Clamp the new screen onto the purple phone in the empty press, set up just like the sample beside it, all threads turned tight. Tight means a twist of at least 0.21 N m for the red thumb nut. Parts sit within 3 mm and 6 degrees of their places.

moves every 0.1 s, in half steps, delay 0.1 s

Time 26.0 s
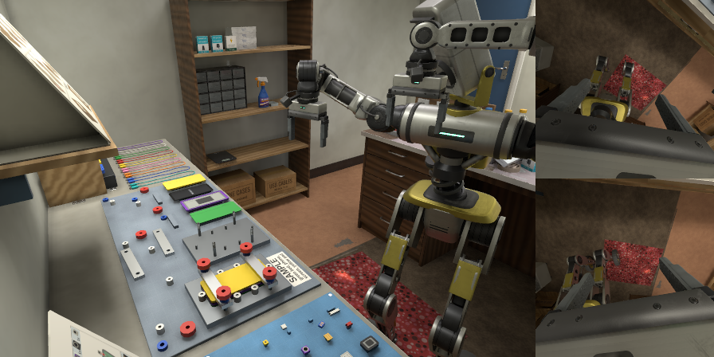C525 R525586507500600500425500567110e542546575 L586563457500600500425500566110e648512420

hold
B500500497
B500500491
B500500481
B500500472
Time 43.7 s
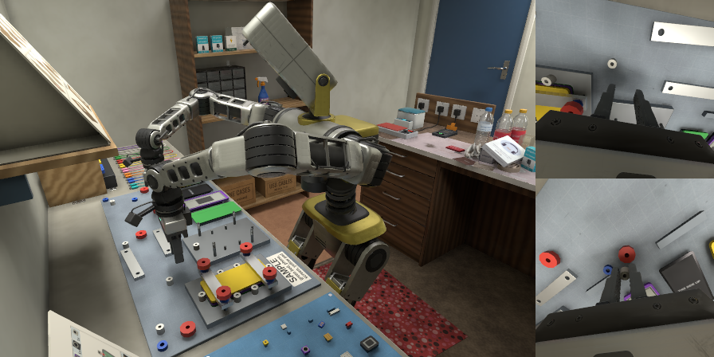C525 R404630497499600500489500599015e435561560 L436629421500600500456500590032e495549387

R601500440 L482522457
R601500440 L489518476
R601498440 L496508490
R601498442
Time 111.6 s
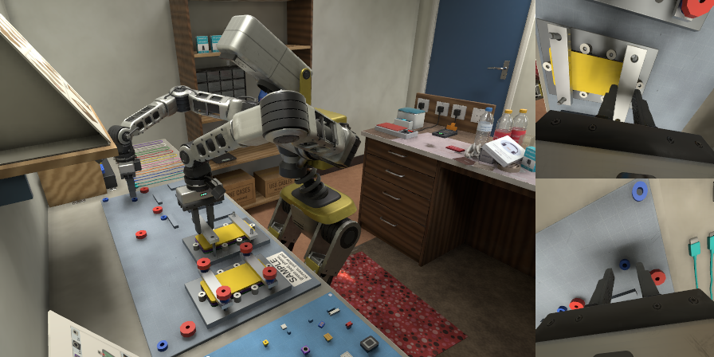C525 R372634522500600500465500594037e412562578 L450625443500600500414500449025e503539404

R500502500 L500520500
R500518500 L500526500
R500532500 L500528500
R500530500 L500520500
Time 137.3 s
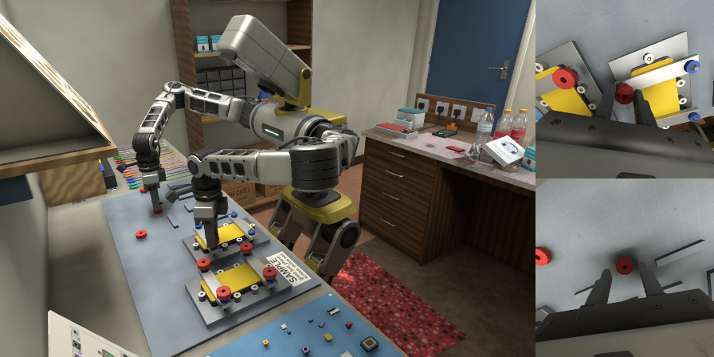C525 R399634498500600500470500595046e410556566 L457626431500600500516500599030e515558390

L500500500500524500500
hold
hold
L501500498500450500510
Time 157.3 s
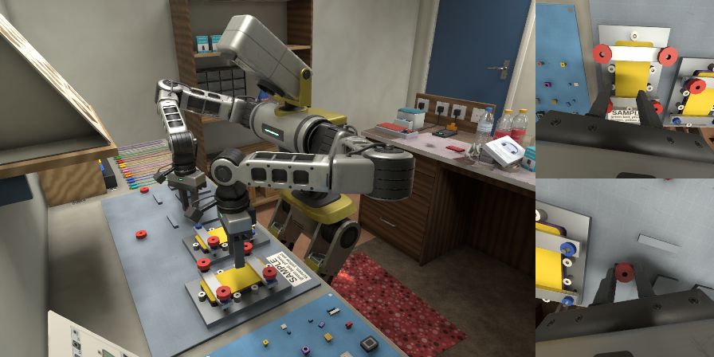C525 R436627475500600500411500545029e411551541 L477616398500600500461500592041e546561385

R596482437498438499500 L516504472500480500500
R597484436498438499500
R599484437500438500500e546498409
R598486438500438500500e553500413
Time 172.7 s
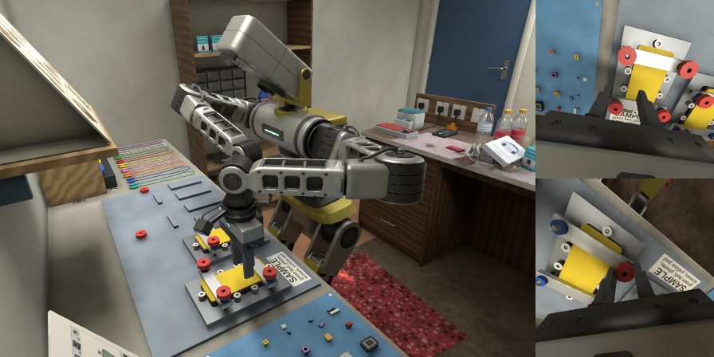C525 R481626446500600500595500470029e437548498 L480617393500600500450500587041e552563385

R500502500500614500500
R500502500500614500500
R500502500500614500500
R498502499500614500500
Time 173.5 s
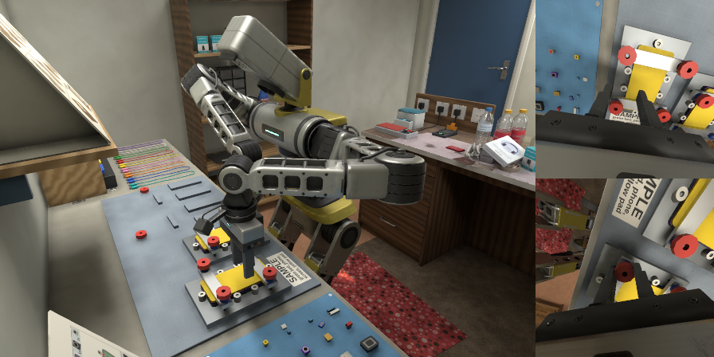C525 R481626446500600500465500406029e448535498 L480617393500600500450500587041e552563385

hold
hold
R500502500500450500510
R500502500500402500500
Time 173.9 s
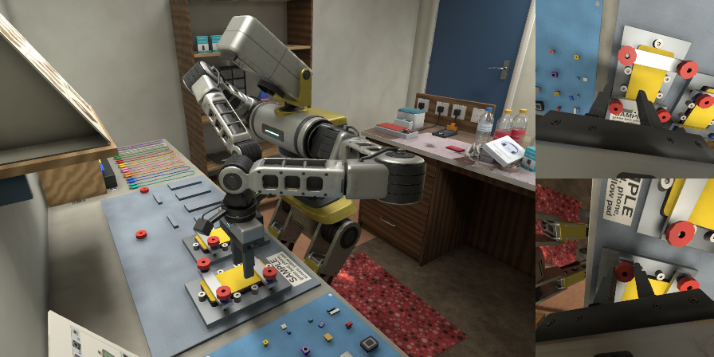C525 R481626446500600500447500415029e449534498 L480617393500600500450500587041e552563385

R500502500500384500500
R500498500500384500500
R498498499500384500500
R500500500500384500500
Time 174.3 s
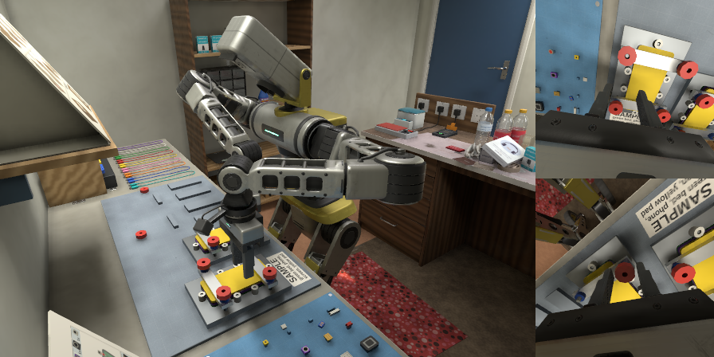C525 R481626446500600500524500403039e442540498 L480617393500600500450500587041e551563385

R500500500500386500500
R500500500498386499500
R501500498498386499500
R500500500500386500500
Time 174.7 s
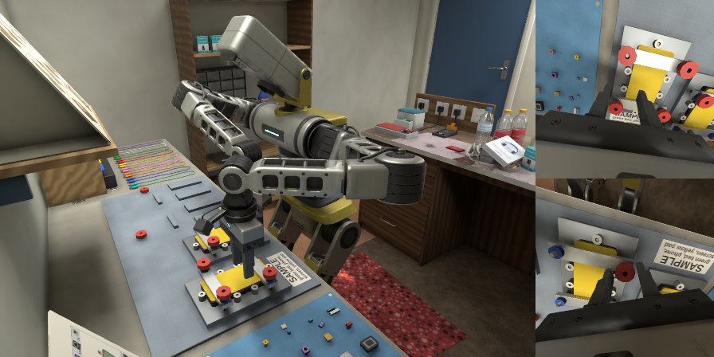C525 R481626446500600500590500456039e438547498 L480617393500600500450500587041e552563385

R500500500500386500500
R500500500500384500500e491518499
R500500500500384500500
R500500500500386500500
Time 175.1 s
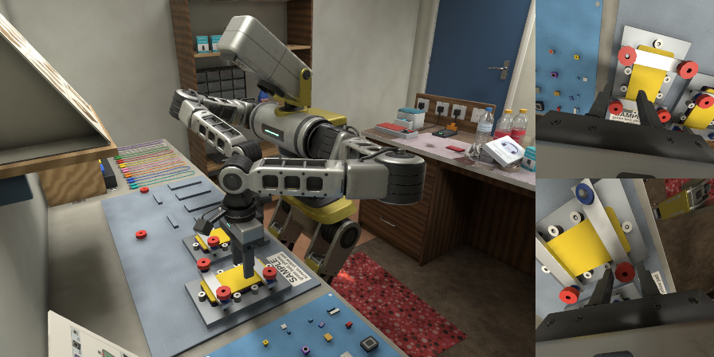C525 R481626446500600500591500541039e435552498 L479617393500600500450500587041e552563385

R500502500500386500500
R500500500500386500500
R500500500500386500500
R500500500500384500500
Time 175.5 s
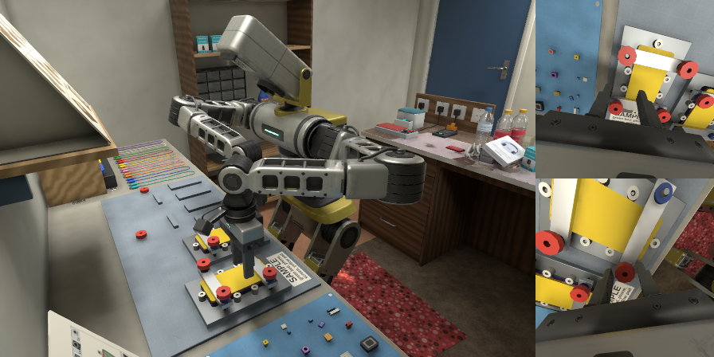C525 R481626446500600500527500596039e433557498 L480617393500600500450500587041e552563385

R500500500500384500500
R500500500500386500500
R500500500501386498500e497508501
R500500500500386500500
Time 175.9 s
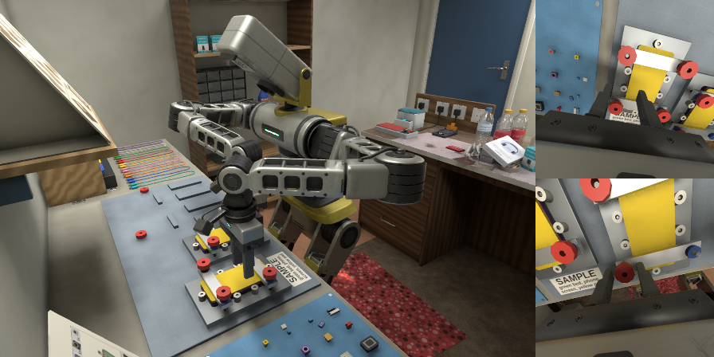C525 R481626446500600500443500582039e432561498 L480617393500600500450500587041e552563385

R500500500500386500500
R500500500500384500500
R500500500500384500500
R500500500500394500500
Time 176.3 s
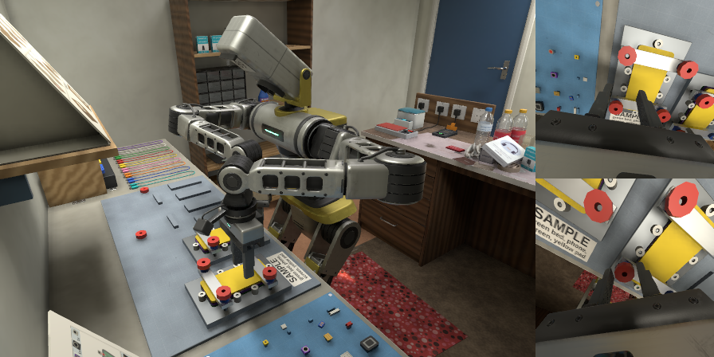C525 R481626446500600500400500509039e432563498 L480617393500600500450500587041e552563385

R500500500500436500500
R500502500500486500485
R500502500500546500500
R500500500500592500500
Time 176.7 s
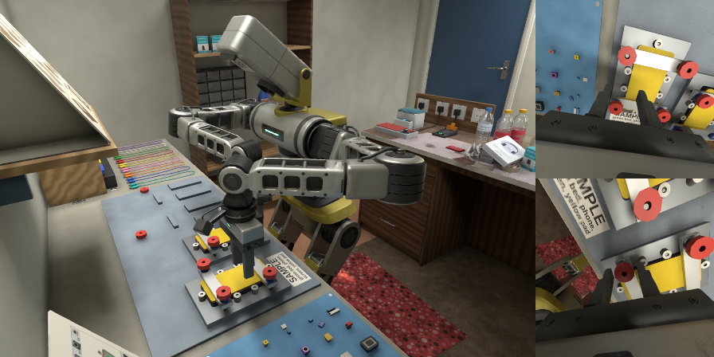C525 R481626446500600500408500462029e432565498 L480617393500600500450500587041e552563385

R500500500500612500500
R500500500500614500492
R500500500500614500500e505482499
R500500500500616500500
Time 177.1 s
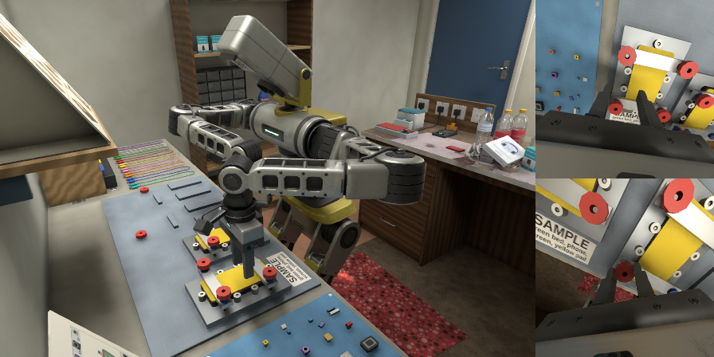C525 R481626446500600500407500537029e432563498 L480617393500600500450500587041e552563385

R500500500500616500500
R500500500500614500500
R500500500500614500500
R500500500500616500500
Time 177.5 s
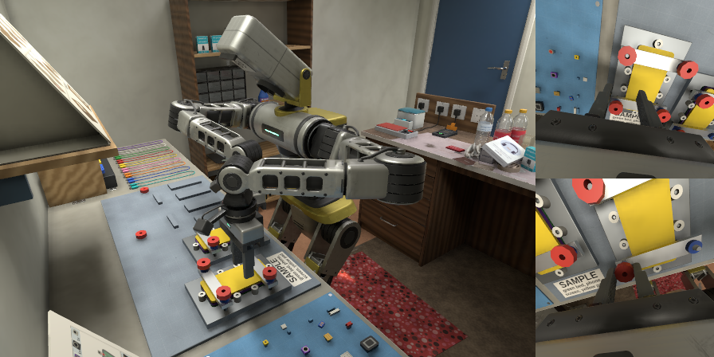C525 R481626446500600500469500595029e433559498 L480617393500600500450500587041e551563385

R500500500500616500500
R500500500500614500500e506480501
R500500500500614500500
R500500500500614500500
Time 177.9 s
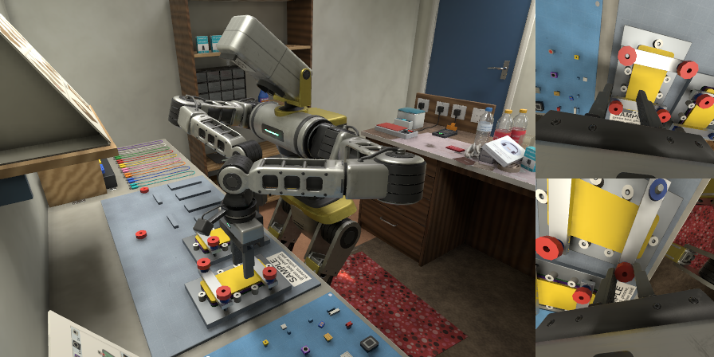C525 R481626446500600500553500585029e434556498 L480617393500600500450500587041e552563385

R500500500500614500500
R500500500500616500500e512474500
R500500500500616500500
R500500500500614500500
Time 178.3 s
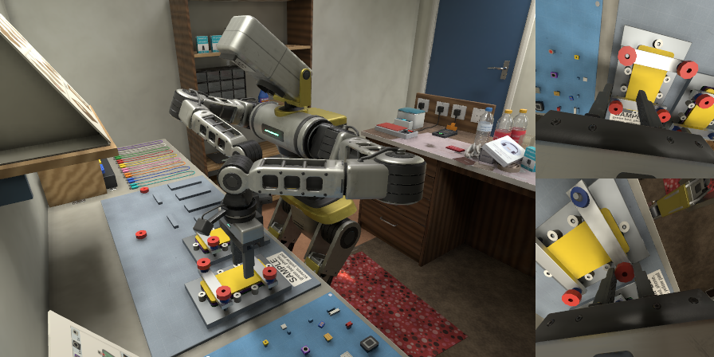C525 R481626446500600500599500514029e436551498 L479617393500600500450500587041e552563385

R500500500500614500500
R500502500500614500500
R500502500500614500500e521470500
R500502500500616500500
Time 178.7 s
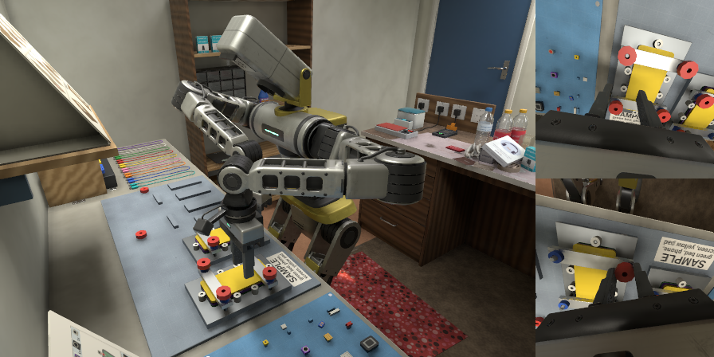C525 R481626446500600500581500442029e439545498 L480617393500600500450500587041e551563385

R500502500500616500500
R500502500500614500500
R500502500500614500500
R500502500500606500500
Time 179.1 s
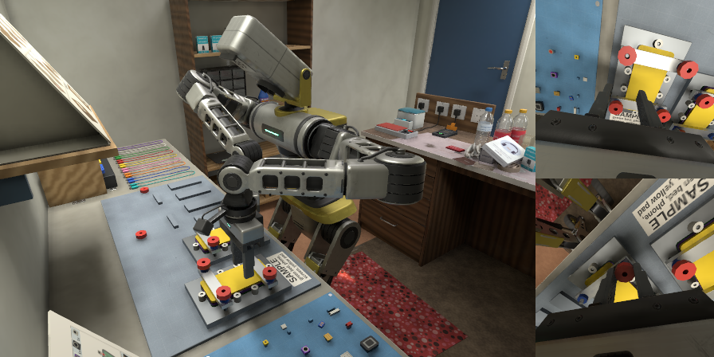C525 R481627446500600500497500400029e444539498 L480617393500600500450500587041e552563385

R498500499500566500500
R498500499500524500500
hold
hold
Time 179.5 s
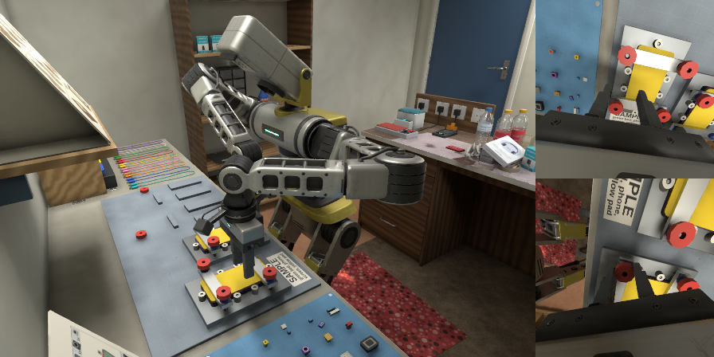C525 R481627446500600500448500415029e448535498 L480617393500600500450500587041e552563385

R500500500500500500512
hold
hold
R500500500
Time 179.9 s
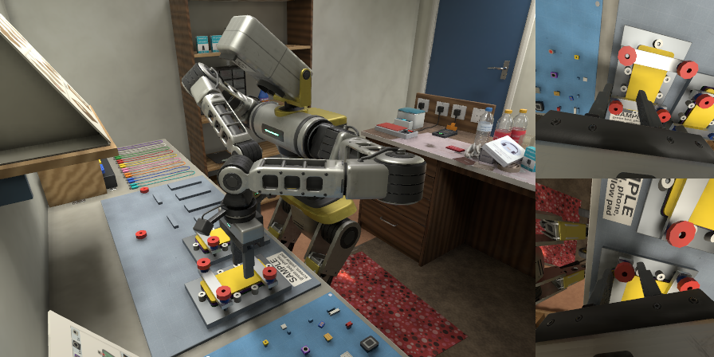C525 R481627446500600500447500415041e448535498 L479617393500600500450500587041e552563385

R499496502500498500500
R494474506500494500500
R483454513500484500500 L496500502500496500505
R455454539500456500500 L481500517500476500500
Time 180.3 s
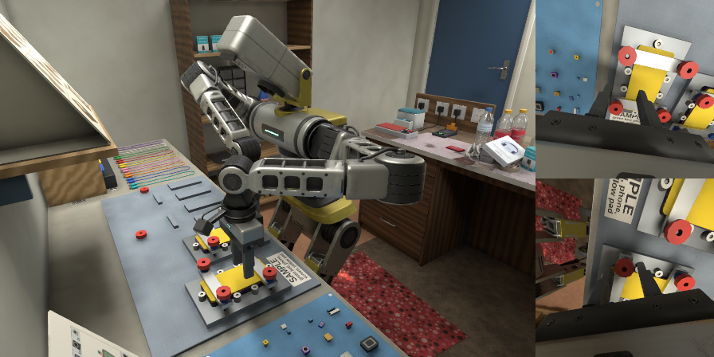C525 R480624446500600500449500414041e447534499 L480617393500600500450500587041e552563385

R426464564500428500500 L460500533500454500500e454480499
R412484576500414500500 L442500549501434498500e433472501
R409502582500410500505 L431500560500420500500e419474504
R407512582502408501500 L427502562502412501500e413476510
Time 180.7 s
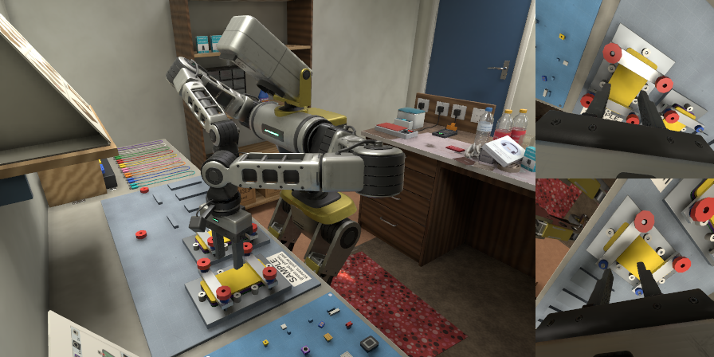C525 R464617461500600499503499400041e433532515 L470617401500600500420500560046e542559385

R408514581502408501500 L427502562502412501500
R408512581502408501500 L427502562500412500500
R407512582500406500500 L427502562502412501500
R407512582500406500500e469538614 L427504562501412503500
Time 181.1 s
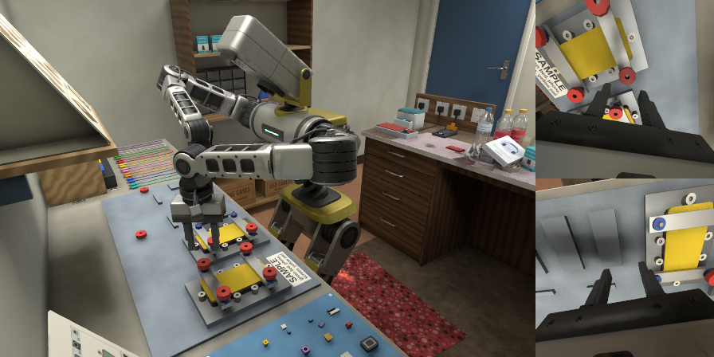C525 R443619479500600500567500426046e417539538 L453618415501600500400501498046e522554389

R408512581502408501500e483536610 L427508562499412502500
R408512581502408501500e493538609 L427516562500412500500
R408512581500406500500e502540605 L427520562502412501500
R409510579500408500500e510538596 L428522560502414501500
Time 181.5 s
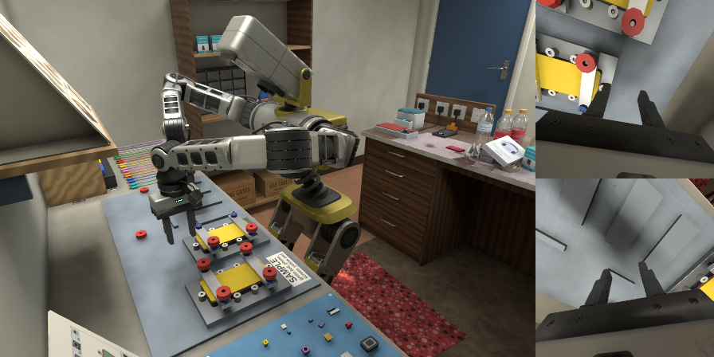C525 R422622497500600500599500487046e412548563 L437620429501600500423500436046e503552397

R411512578502410501500e513546586 L430520557499416502500
R412512576501410503500e516552576 L432520558499416502500
R411510575499412502500e520538565 L431522560502416501500
R410510577500412500500 L429522559502416501500
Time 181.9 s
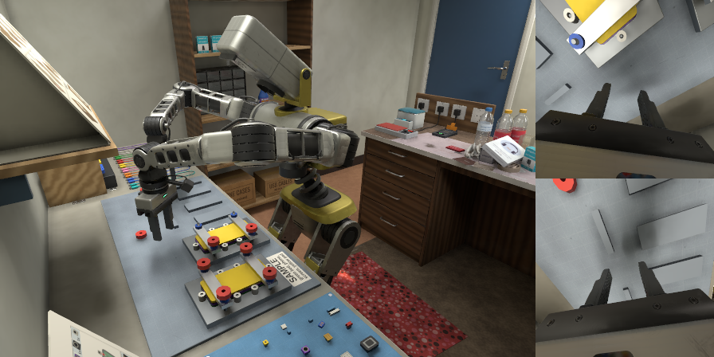C525 R403625514500600500585500552046e415558582 L421625442500600500477500403046e487554410

R411512578502410501500 L430522557499416502500
R415516576502412501500 L432522558499416502500
R418520571500416500500 L432522558500418500500
R437526554499434502500 L442522549500430500500
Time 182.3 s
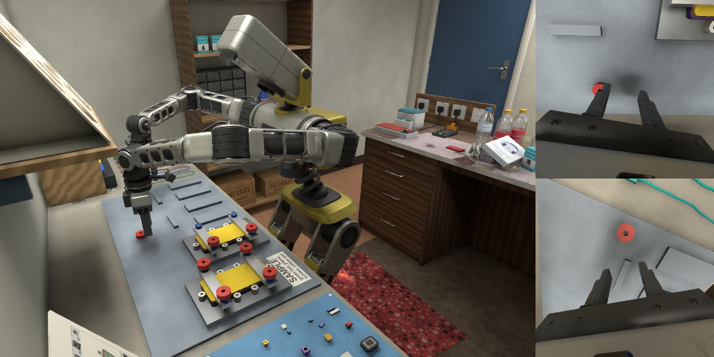C525 R383628531500600500536500593046e419564592 L406630455500600500540500408046e474559428

R459534534499458502500 L456520537499448502500
R481526517502478501500 L475514520501468503500
hold
L497500498
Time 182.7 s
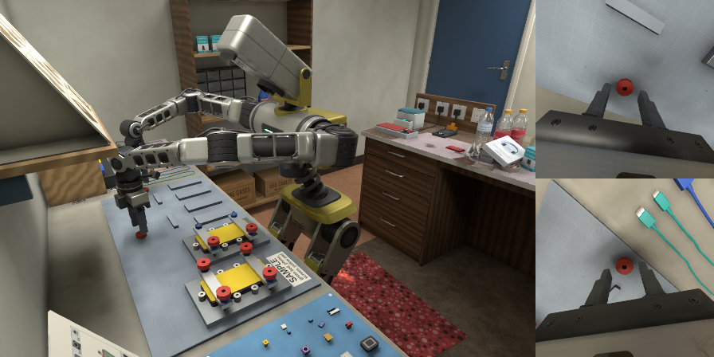C525 R375634538500600500509500600046e420567594 L398634462500600500568500427046e467568445

R501500498
hold
hold
L501512498
L503528499498498499500
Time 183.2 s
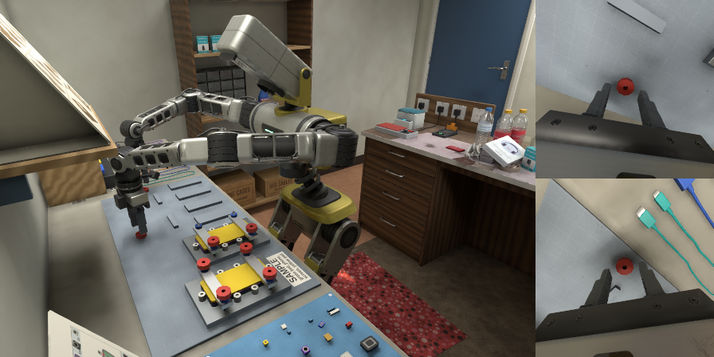C525 R376634538500600500509500600046e420567593 L398634462500600500568500427046e467568445

L503532499
L500522500
L500512500
L500506500502500501478
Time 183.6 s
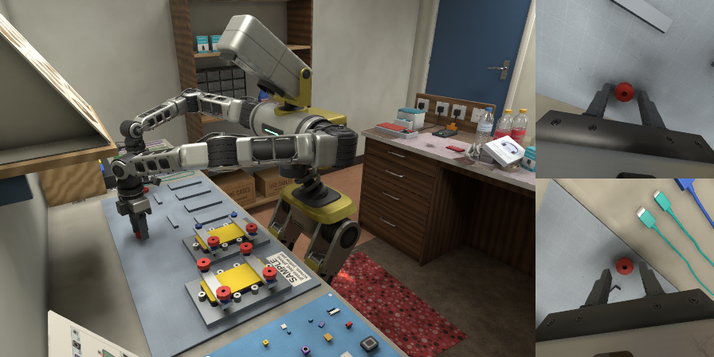C525 R376634538500600500509500600046e420567593 L398639461500600499569499427046e467571445

L500502500
L500500500500500500500
L500500500500500500492
hold
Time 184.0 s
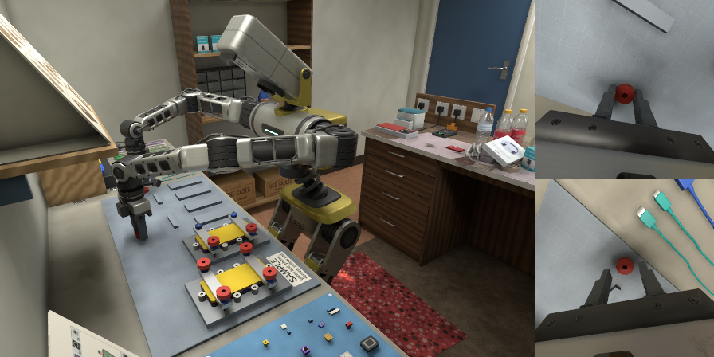C525 R376634538500600500509500600046e419567593 L398640461500600500569500427030e467571445

L513484498500488500500
L530462496500472500500
L552452493500454500500e526424439
Re502494501 L572456491500436500500
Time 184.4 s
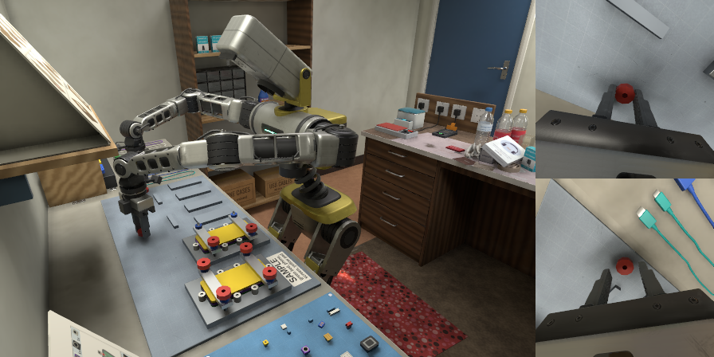C525 R375634538500600500509500600046e419567593 L401636461500600500576500435029e469566439

L585458489501424498500
L595454488501414498500
L603454485501408498500
L605466486501406498500
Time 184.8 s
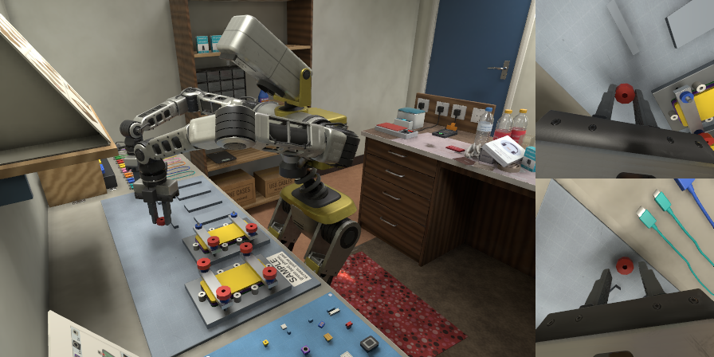C525 R376634538500600500509500600046e419566593 L419626459499600499599501485029e479547426

L598482487501412498500
L578502489501430498500
L552516493501452498500
L525512496501476498500
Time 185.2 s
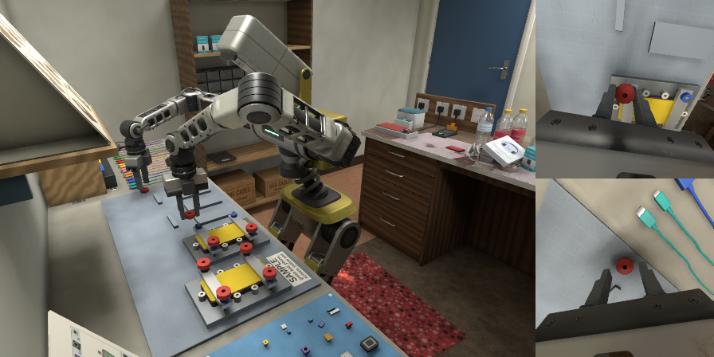C525 R376634538500600500509500600046e419566593 L440622456499600500589501546029e492532420

hold
hold
L498502499500500500500
L500502500
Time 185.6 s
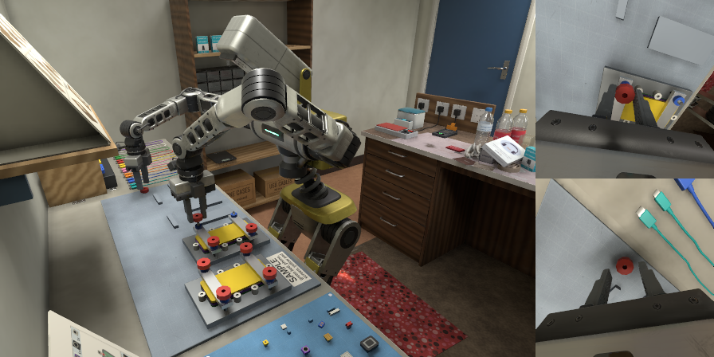C525 R376634538500600500509500600046e419566593 L443623456500600500583500556029e493531419

L501506498
L503510499
L503512499
L500510500500514500500
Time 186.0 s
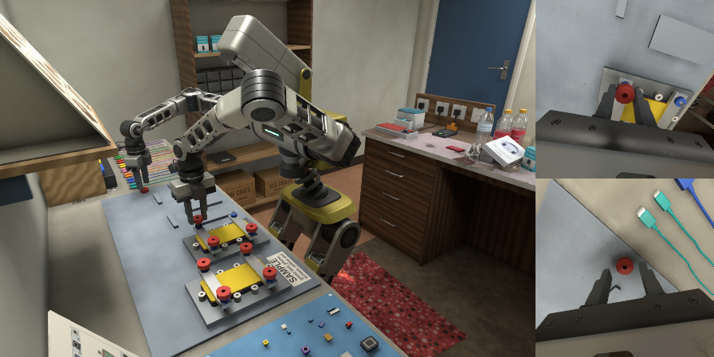C525 R376634538500600500509500600046e420566593 L443625455500600500583500556029e493532419

L500506500500560500500
L500502500500600500500
L500502500500614500500
L500502500500618500500
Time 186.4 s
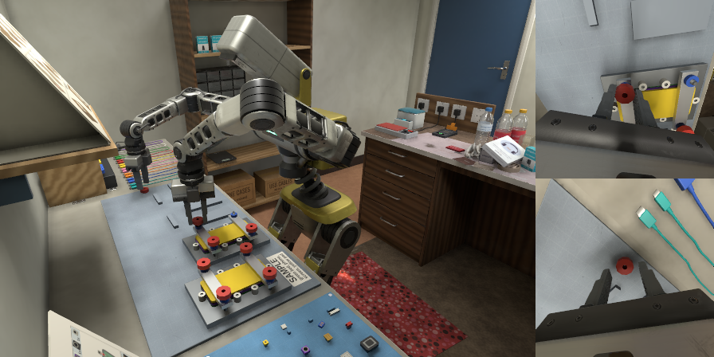C525 R376634538500600500509500600046e420566593 L443626455500600500600500507029e492535416

L500502500500618500500e498524483
L499500502500618500500
L499500502499618502500
L499500502499618502500
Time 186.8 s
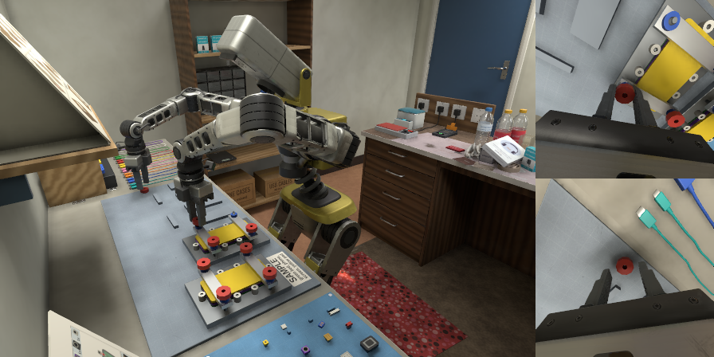C525 R376634538500600500509500600046e420566593 L443626455500600500568500427029e492541412

L499500502500618500500
L499500502500618500500
L499500502500616500500e501516491
L499500502500616500500
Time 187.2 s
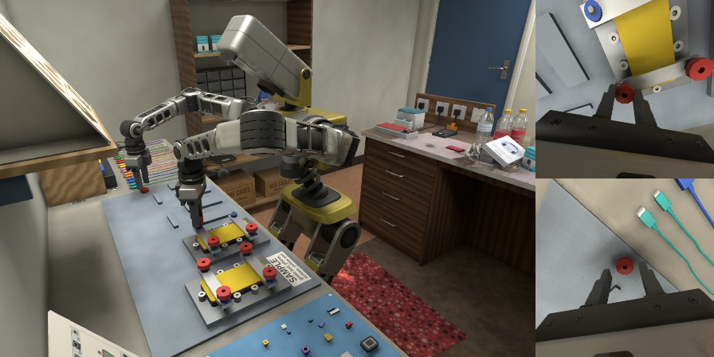C525 R376634538500600500509500600046e419566593 L443626455500600500485500401029e492547408

L499500502500618500500
L499500502500618500500
L500500500500618500500
L500500500500618500500e501512494
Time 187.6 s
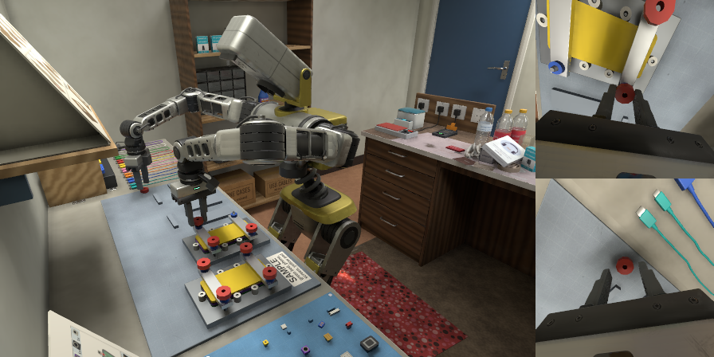C525 R376634538500600500509500600046e420566593 L443626456500600500414500449029e492551406

L500500500500616500500
L500500500500616500500
L500500500500618500500
L500500500500618500500
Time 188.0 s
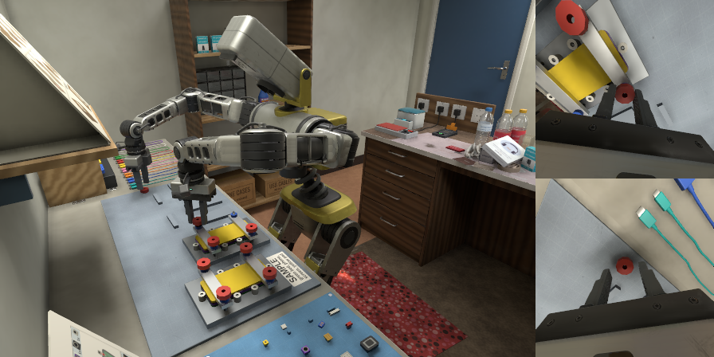C525 R376634538500600500509500600046e420566593 L443626456500600500406500535029e492555405

L500500500500618500500e498508499
L500500500500618500500
L500500500500618500500
L500500500500616500500
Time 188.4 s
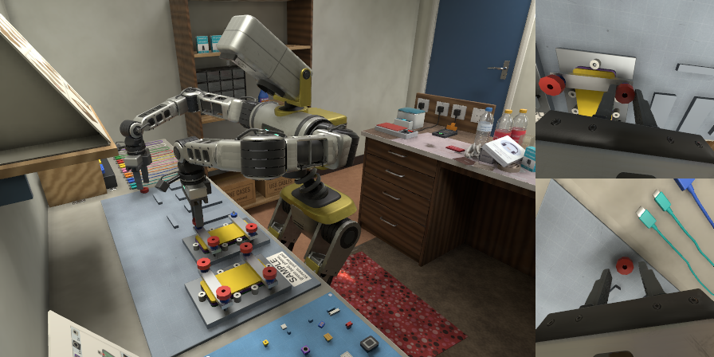C525 R376634538500600500509500600046e420566593 L443626455500600500469500595029e492558404

L500500500499616502500
L500500500499602502500e501504498
L500500500498558499500
L500500500498520499500
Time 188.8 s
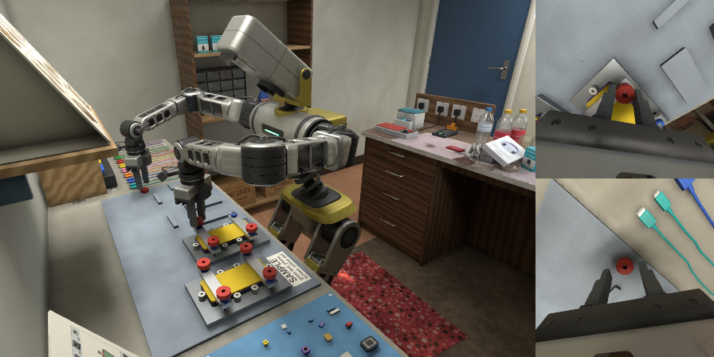C525 R376634538500600500509500600046e420566593 L443626455500600500545500589029e492560403

L500500500499504502500
hold
hold
L500500500500450500510
L500500500500402500500
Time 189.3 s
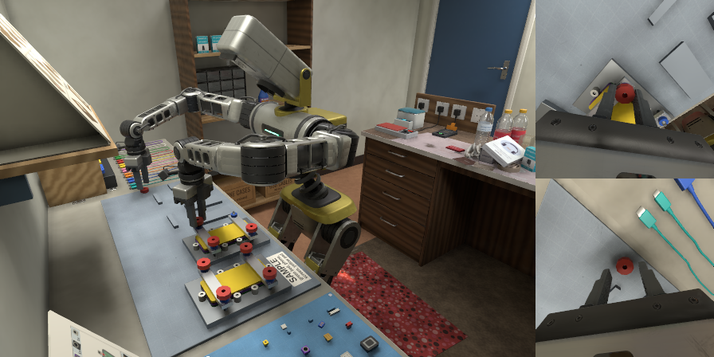C525 R376634538500600500509500600046e419566593 L443626455500600500548500588029e492560403

L500500500500386500500
L500500500500386500500e500484504
L500500500500386500500
L499500502500384500500
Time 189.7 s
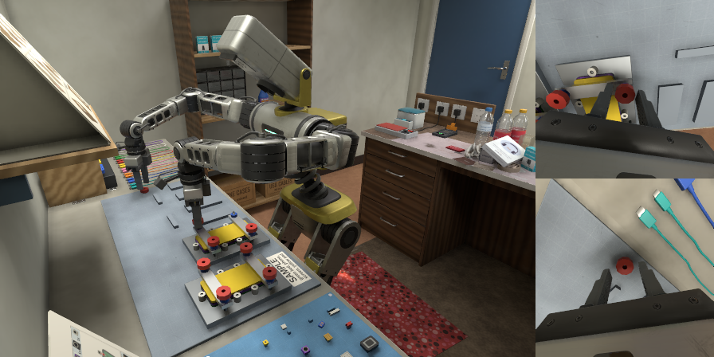C525 R376634538500600500509500600046e419566593 L443626455500600500471500596039e492558404

L500500500500384500500
L498500499500386500500e502482504
L500500500502386501500
L500500500499384502500
